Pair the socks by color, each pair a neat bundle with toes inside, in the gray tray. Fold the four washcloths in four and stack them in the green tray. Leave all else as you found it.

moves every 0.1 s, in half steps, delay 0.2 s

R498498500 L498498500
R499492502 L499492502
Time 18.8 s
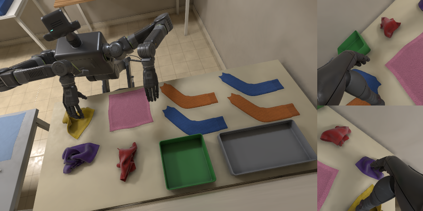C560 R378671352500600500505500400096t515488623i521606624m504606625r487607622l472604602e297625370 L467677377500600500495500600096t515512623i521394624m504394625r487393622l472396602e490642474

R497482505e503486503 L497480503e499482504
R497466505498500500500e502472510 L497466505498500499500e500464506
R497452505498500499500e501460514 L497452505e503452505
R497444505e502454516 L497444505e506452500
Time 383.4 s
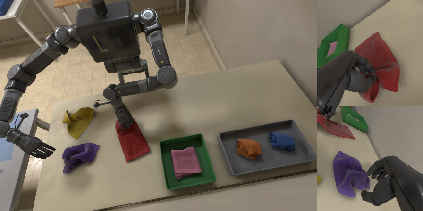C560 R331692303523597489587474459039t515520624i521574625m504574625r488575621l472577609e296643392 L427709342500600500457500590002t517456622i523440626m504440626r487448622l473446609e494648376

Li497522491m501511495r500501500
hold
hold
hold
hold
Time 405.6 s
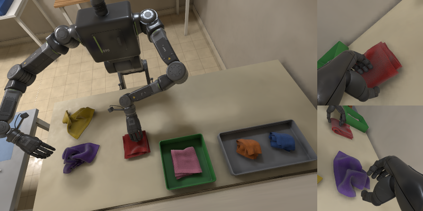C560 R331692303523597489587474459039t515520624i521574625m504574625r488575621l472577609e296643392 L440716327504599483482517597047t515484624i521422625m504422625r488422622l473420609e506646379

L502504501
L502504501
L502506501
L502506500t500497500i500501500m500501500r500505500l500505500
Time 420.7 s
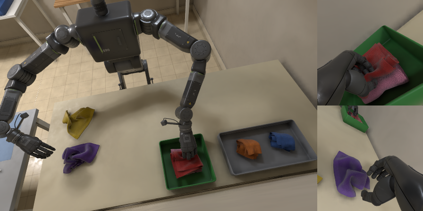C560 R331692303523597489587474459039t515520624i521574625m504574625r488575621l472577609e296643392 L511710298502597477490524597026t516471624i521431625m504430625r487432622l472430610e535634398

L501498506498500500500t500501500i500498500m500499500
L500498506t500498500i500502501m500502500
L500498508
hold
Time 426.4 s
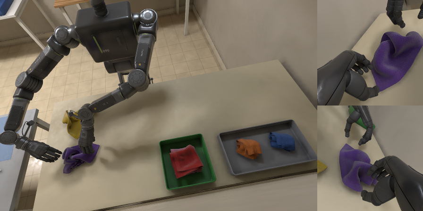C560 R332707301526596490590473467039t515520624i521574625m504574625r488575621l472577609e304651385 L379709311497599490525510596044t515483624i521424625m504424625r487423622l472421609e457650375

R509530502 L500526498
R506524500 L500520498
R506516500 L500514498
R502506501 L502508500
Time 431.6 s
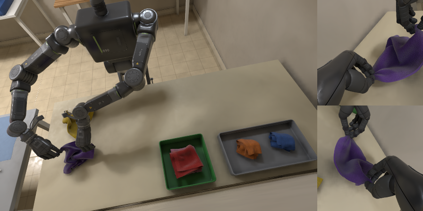C560 R335703303513599490578483439001t516543622i521561626m504558625r488552622l472553609e295646394 L379703310499600491514509599000t516455621i520440626m504441625r487447622l472445609e454648375

hold
hold
Lm500510496
hold
L501498504
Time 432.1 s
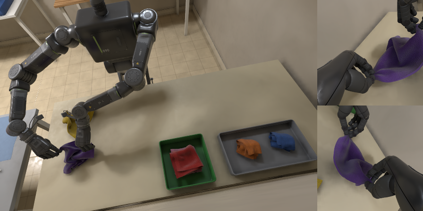C560 R335703303514599490577483439001t516543622i521561626m504558625r488552622l472553609e294645395 L379702310500600491514509599000t516455621i520440626m504441625r487447622l472445609e454647375

Lr500501500l500501500
hold
Lt502478489
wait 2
R505484503499504502500 L507484504498500500500
R507470502499508502500 L514470507496498501500i500521492
R511454503498512500500 L522456505
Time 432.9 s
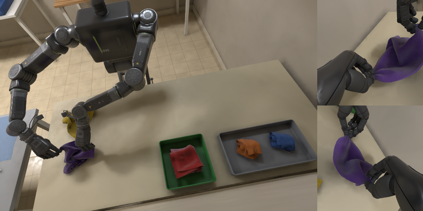C560 R335703303514599490577483439001t516543622i521561626m504558625r488552622l472553609e294645395 L379702310500600491514509599000t516455621i520440626m504441625r487448622l472446609e454647375

R514448505500512498500 L524450506497496503500m501510496
R514442505498514499500 L528444505496496501500r500501500l500501500
R515438502498516499500 L529440507496496501500t503477489e532472488
R517434504498518499500e486468512 L533436508496496501500m501510495
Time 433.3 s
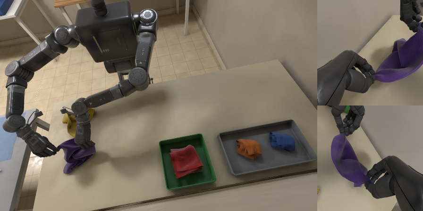C560 R337694303513598488572483433001t516543622i521561626m504558625r488552622l472553609e292641397 L383693311498599488512512599000t516455621i520440626m504441626r487448622l472446609e459645373

R520432505498518499500 L535436508496496501500
R520432505498516499500 L535438510496496501500i500522491m500511495e535466491
R522438505500516498500 L537440509496496501500t502477488e534452489
R524442504500516498500 L541442506496496501500r500501500e535454491
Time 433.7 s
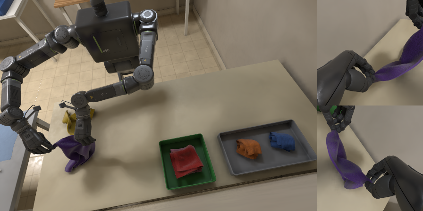C560 R340682303512598485563481425001t516543622i521561626m504558625r488552622l472553609e289635399 L389681312498599485510515598000t517455622i520440626m505441626r487449622l472447609e467640371

R528448505498514500500 L541450506496498501500l500501500e536466495
R534448504498512500500 L545450507
R540448502500512500500 L549448506498498499500
R548446501500510500500 L556446502m501509496
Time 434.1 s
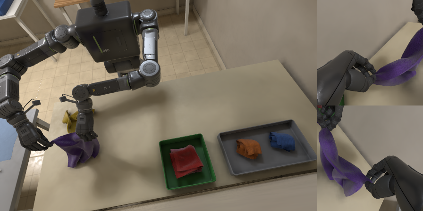C560 R344671304511598483555480419001t516543622i521560626m504558625r488552622l472553609e289632400 L396671313498598482507518598000t519455622i524440626m503443625r487449622l472447609e475632369

R552446502500510500500 L558448502498498500500
R558450500500510500500 L564450501
R562452501500512500500 L565454502498498500500t500476487e554476509
R564458501500512500500 L566458502
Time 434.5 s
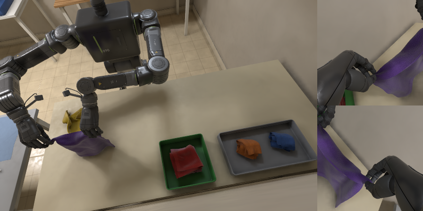C560 R353661304510598482549480415001t515543622i521560626m504558625r488552622l472553609e291631396 L407660313498598481506519598000t519455622i524440626m504443625r487450622l472448609e485627370

R565464502500512500500 L567464504e553492514
R565474502500510500500 L567476504498498500500e549506515
R565482502500510500500 L566484502
R566490502500508500500 L569490503
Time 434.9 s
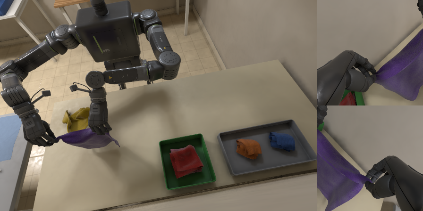C560 R366653304508598482542480412001t515543622i521560626m504558625r488552622l472553609e296631387 L421653313498598480505520598000t519455622i524440626m504443625r487450622l472448609e496624372

R569496503498506500500 L573494504500498500500
R574498506498504500500 L576498506
R578496507500504500500e547498455 L580498505500496500500
R580496507500506500500 L580498507
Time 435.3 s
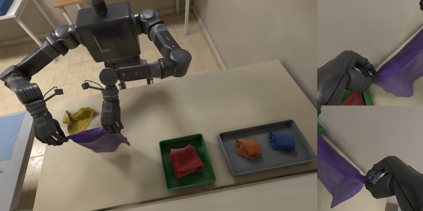C560 R379652304507598481538480410001t515543622i521560626m504558625r488552622l472553609e303632379 L434652313499598479504521598000t519455622i524440626m504443625r487450622l472448609e507625376

R578496505 L578498507e559498537
R574498506500504500500 L574498506500498500500
R565498506500504500500 L565498506
R553498507500504500500 L553498505500498500500
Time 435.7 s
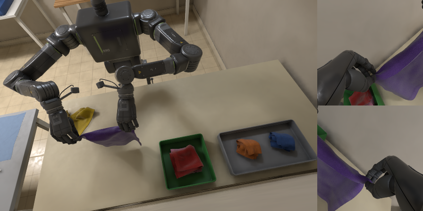C560 R395652304507598481535480408001t515543622i521560626m504558625r488552622l472553609e313632370 L450652314499598479502521598000t519455622i524440626m504443625r487450622l472448609e519626383

R540498504 L540498504
R521498503 L523496502
hold
hold
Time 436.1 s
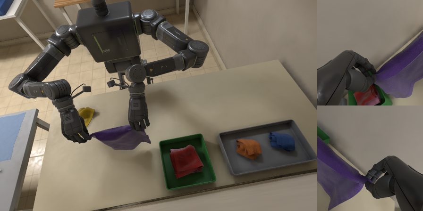C560 R405652305506598481533480408001t515543622i521560626m504558625r488552622l472553609e322633364 L460652315499598479501521598000t519455622i524440626m504443625r487450622l472448609e527626389

hold
L499498502
hold
L499498502
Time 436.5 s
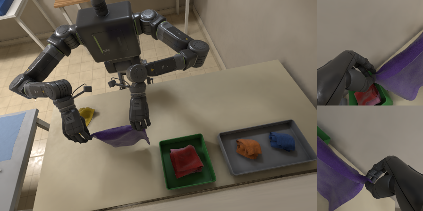C560 R405652305506598481533480408001t515543622i521560626m504558625r488552622l472553609e323633364 L461651315499598479501521598000t519455622i524440626m504443625r487450622l472448609e528627390

R499498502
hold
L500498502
hold
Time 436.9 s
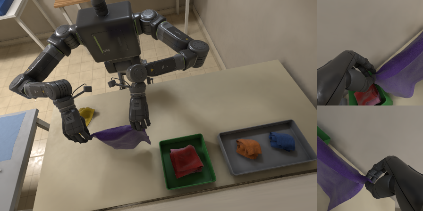C560 R405652305506598481533480408001t515543622i521560626m504558625r488552622l472553609e323633364 L460652315499598479501521598000t519455622i524440626m504443625r487450622l472448609e527627390

hold
hold
hold
hold
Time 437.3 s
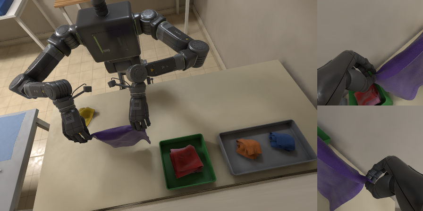C560 R405652305506598481533480408001t515543622i521560626m504558625r488552622l472553609e323633364 L460652315499598479501521598000t519455622i524440626m504443625r487450622l472448609e527627390

hold
hold
hold
hold
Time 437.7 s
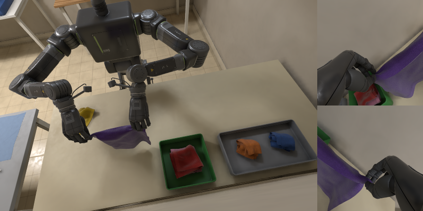C560 R405652305506598481533480408001t515543622i521560626m504558625r488552622l472553609e323633364 L460652315499598479501521598000t519455622i524440626m504443625r487450622l472448609e527627390

hold
hold
hold
hold
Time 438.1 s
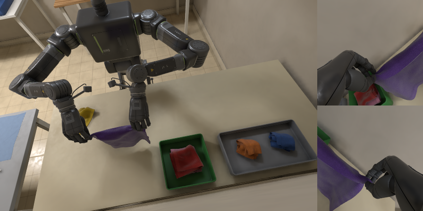C560 R405652305506598481533480408001t515543622i521560626m504558625r488552622l472553609e323633364 L460652315499598479501521598000t519455622i524440626m504443625r487450622l472448609e527627390

hold
hold
hold
hold
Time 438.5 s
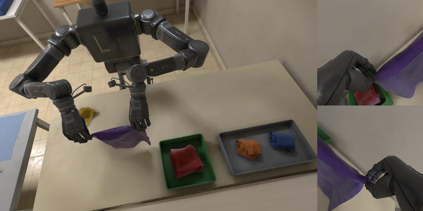C560 R405652305506598481533480408001t515543622i521560626m504558625r488552622l472553609e323633364 L460652315499598479501521598000t519455622i524440626m504443625r487450622l472448609e527627390

hold
hold
hold
hold
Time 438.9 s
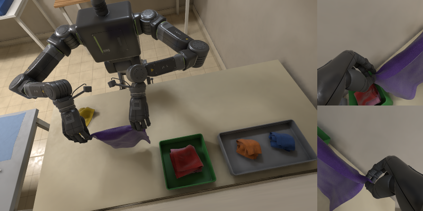C560 R405652305506598481533480408001t515543622i521560626m504558625r488552622l472553609e323633364 L460652315499598479501521598000t519455622i524440626m504443625r487450622l472448609e527627390

hold
hold
hold
hold
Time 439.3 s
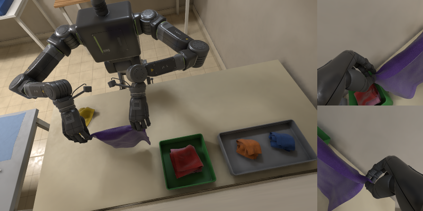C560 R405652305506598481533480408001t515543622i521560626m504558625r488552622l472553609e323633364 L460652315499598479501521598000t519455622i524440626m504443625r487450622l472448609e527627390

hold
hold
hold
hold
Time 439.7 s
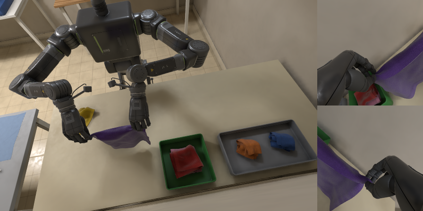C560 R405652305506598481533480408001t515543622i521560626m504558625r488552622l472553609e323633364 L460652315499598479501521598000t519455622i524440626m504443625r487450622l472448609e527627390

hold
hold
hold
hold
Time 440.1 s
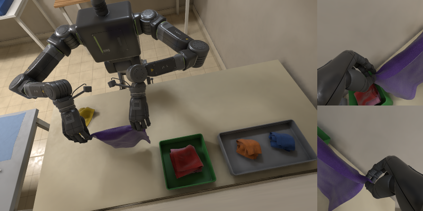C560 R405652305506598481533480408001t515543622i521560626m504558625r488552622l472553609e323633364 L460652315499598479501521598000t519455622i524440626m504443625r487450622l472448609e527627390

hold
hold
hold
hold
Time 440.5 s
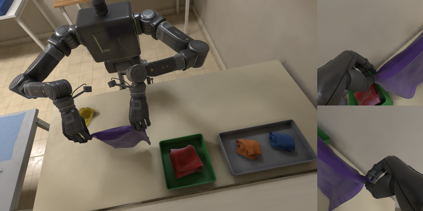C560 R405652305506598481533480408001t515543622i521560626m504558625r488552622l472553609e323633364 L460652315499598479501521598000t519455622i524440626m504443625r487450622l472448609e527627390

hold
hold
hold
hold
hold
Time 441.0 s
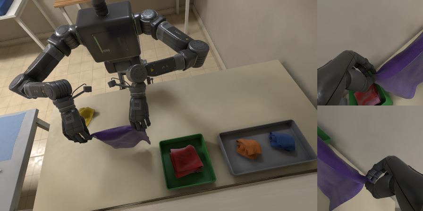C560 R405652305506598481533480408001t515543622i521560626m504558625r488552622l472553609e323633364 L460652315499598479501521598000t519455622i524440626m504443625r487450622l472448609e527627390

hold
R499502502498502500500 L500504502500498498500
R499508502498502499500 L500510502
R497516503498504499500 L503518503498496499500
R496518501496504499500 L503518503496496501500
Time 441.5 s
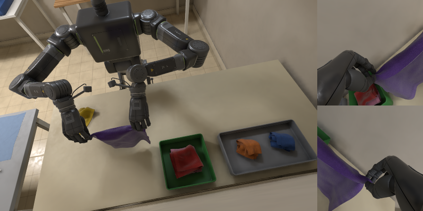C560 R405652305506598481533480408001t515543622i521560626m504558625r488552622l472553609e323633364 L461652315500598479501521598000t519455622i524440626m504443625r487450622l472448609e527627390

R497522503496504499500 L505522503496496499500
R497522505495504497500 L503522505496496499500
R495524512 L501524514
R493522520 L499524523
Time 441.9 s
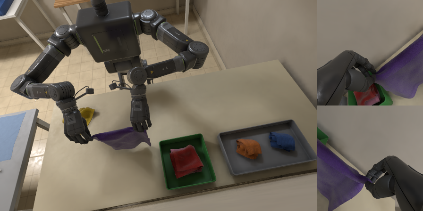C560 R405656305506597478530477407001t515543622i521560626m504558625r488552622l472553609e322636365 L461656315501597477498523597000t519455622i524440626m504443626r487450622l472448609e528629390

R492524533e481506513 L498526533e511508512
R490526542 L496526542
R491528546 L495528547502500500500
R493532547502500501500 L493530545
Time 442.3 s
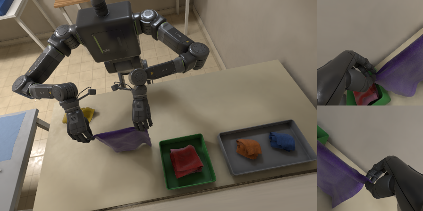C560 R403661309507597477529476407001t515543622i521560626m504558625r488552622l472553609e319638367 L461661318501597476497524597000t519455622i524440626m504443626r487450622l472448609e529632392

R493536547504500501500 L493534545504500499500
R491536548504500501500 L493536547
R489536548 L492538551504500501500
R492536549502500501500 L492536551
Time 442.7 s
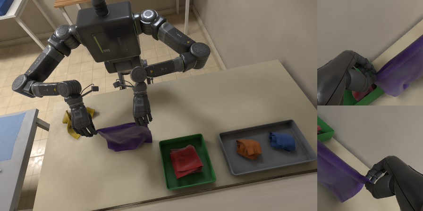C560 R402668318507597478529477407001t515543622i521560626m504558625r488552622l472553609e315641370 L460668327501597477497523597000t519455622i524440626m504443625r487450622l472448609e531635394

R492536549 L494536549
R492538549502500501500 L493538547502500500500e505516511
R492540549504500501500 L494540549504500499500
R492540549 L492540549
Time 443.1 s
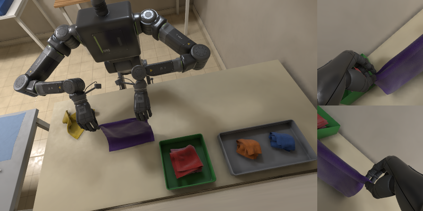C560 R400675327506598479529478407001t515543622i521560626m504558625r488552622l472553609e312645374 L458676337501598479497521598000t519455622i524440626m504443625r487450622l472448609e532640397

R492542549502500501500 L492544551504500499500
R494542549502500501500e490516517 L492542549
R493538547e492516516 L493540547502500501500
R494536543502500501500e491514515 L494534541502500501500
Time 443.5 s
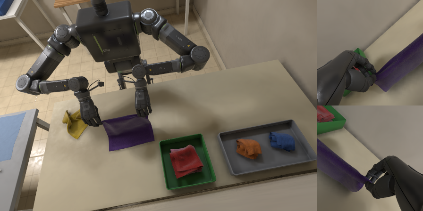C560 R398684337506598481529480406001t515543622i521560626m504558625r488552622l472553609e309649378 L457684347501598481497519598000t519455622i524440626m504444625r487450622l472448609e533644399

R494530534 L496530534
R496522524 L494522526502500500500
R498512515502500500500 L498512515
L500502506
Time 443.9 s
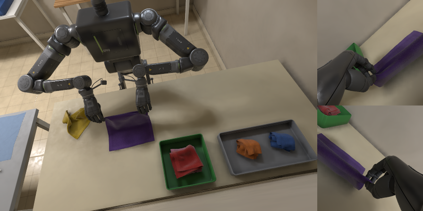C560 R397692345505598483530482406001t515543622i521560626m504558625r488552622l472553609e308652381 L455692355501598482497518598000t519455622i524440626m504444625r487450622l472448609e533649401

hold
hold
hold
hold
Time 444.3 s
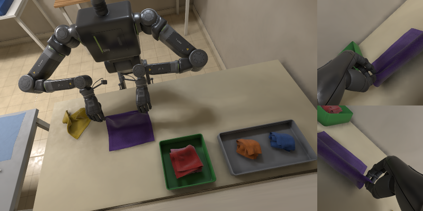C560 R397693347505598483530483406001t515543622i521560626m504558625r488552622l472553609e307653382 L455693357501599483497517598000t519455622i524440626m504444625r487450622l472448609e532650402

R500498500 L501498498
hold
hold
hold
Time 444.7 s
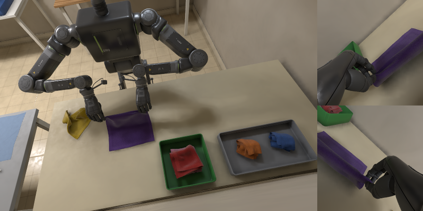C560 R397693347505598483530483406001t515543622i521560626m504558625r488552622l472553609e307653382 L455693357501599483497517598000t519455622i524440626m504444625r487450622l472448609e532650402

R502500491505502503500 L503500495504500501500
R504502483509502504500 L503502487510498500500
R506502474514502505500 L505502478515498501500
R505504470516502504500 L504502476516498500500e497482486
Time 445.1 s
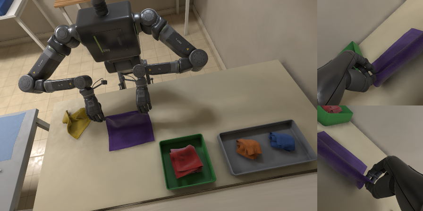C560 R397693347505599484530483406001t515543622i521560626m504558625r488552622l472553609e308653382 L455693356501599483497517599000t519455622i524440626m504444625r487450622l472448609e532650402

R508502467518504506500 L508504473519498501500e497480486
R508504467518504506500m501490496 L507504471519496501500
R508508465520504505500i499479492 L507508469519496503500
R507512463520502505500t504526487 L506510468521496503500
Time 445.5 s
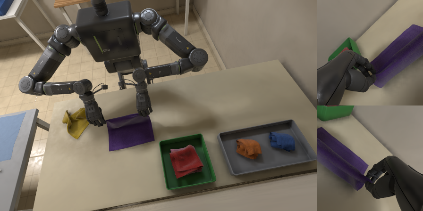C560 R398694341501600495528495404001t515543622i521560626m504558625r488552622l472553609e311651378 L456694352501600495495505600000t519456622i524441626m504444625r487450622l472448609e532647399

R509518463522502505500r500499500 L506518466521496503500t502483491i496517493
R509522463522502505500m500489495l500499500 L507522463523496501500r500501500
R507520469518504506500 L507520471519496501500t499508505i498504500m500501502r500504500l500503500
R504510484 L502510485t500508504i499503499m500497502r500499500l500499500
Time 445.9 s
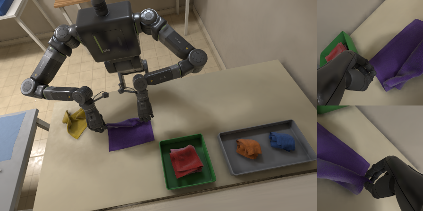C560 R399697334497599510526510404001t516542623i524558626m505558626r488551622l472553609e317651373 L457697346499599510492490599000t516448619i523445625m504449623r487450622l472448609e530646396

Lt501494498i499511496m500501500
Lt503480489i498518492m500505497
Lt503480490i498517493
Lt502491496i500512496m500503499
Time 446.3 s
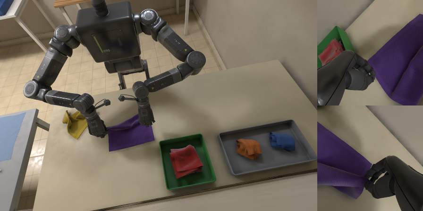C560 R401700330495598518524519405001t516542623i524558626m504558626r488551622l472552609e321651370 L458700342498598519491481598000t515452622i521444626m504449624r487450622l472448609e527646394

Lt501500499i502507498m501500500
L500498500t500506501i501504499m500499501
L498500507500498500500t500510502i500499500m500495501r500497500l500497501
R500498502 L491500515500496500500t499518502i501489501m500489501r500492500l499490501
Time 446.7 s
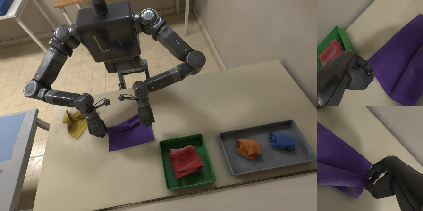C560 R400700330495598518524518405001t516542623i524558626m504558626r488551622l472552609e321651370 L458700342498598518491482598000t515451621i522444626m504449624r487449622l472447609e527646394

L485502524500494500500t500525502i501484501m500484501r500481500l499482501
L481504532498494500500t500521501i500483500m500483500r501485500l500482500
L480506536498492499500i499490499m500487500l501489499
L479508538498490499500r500493500l501494499
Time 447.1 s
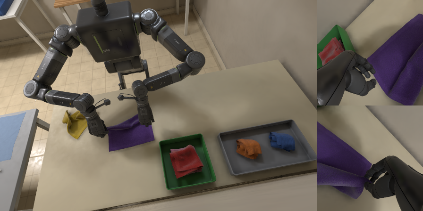C560 R400700330495598518524518405001t516542623i524558626m504558626r488551622l472552609e321651370 L457701344497598518488482598018t514469623i522435627m504438625r487439622l471436610e527647394

L478508536498490499500
L478510536498488500500
L480510534500488500500t500499501i499501500
L483510529500488498500t501500501i499500500m500499500r500498500l500498500
